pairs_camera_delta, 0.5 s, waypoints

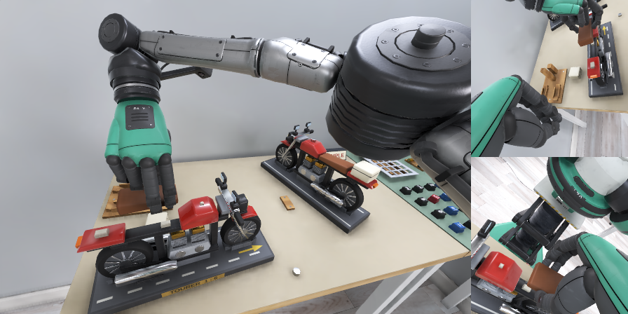R -115 55 322, -7 85 52, 33 51 -79, 33, tips 15 23 124, 24 70 125, 6 71 125, -10 43 56, -22 41 51. L -384 9 204, -6 85 53, -65 37 -66, 0, tips 15 -42 124, 24 -50 126, 6 -49 124, -10 -42 60, -21 -40 54. Base. Camera 432, 7 -84 -53

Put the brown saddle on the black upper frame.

R: position x=-4 y=+24 z=+16 rotation rx=+0.4 ry=-0.6 rz=-0.1 grip=-15 thumb thumb_x=+2 thumb_y=+21 thumb_z=-6 index index_x=-1 index_y=-11 index_z=-3 middle middle_x=+0 middle_y=-10 middle_z=-3 ring ring_x=+0 ring_y=-1 ring_z=+0 little little_x=+1 little_y=-1 little_z=+1 | L: position x=+1 y=+0 z=+0 thumb thumb_x=+0 thumb_y=-3 thumb_z=-1 index index_x=-1 index_y=+2 index_z=-1 middle middle_x=+0 middle_y=+1 middle_z=+0 ring ring_x=+0 ring_y=+0 ring_z=+0 little little_x=+0 little_y=+0 little_z=+0 | base forward=+0 left=+0 turn_left=+0.0
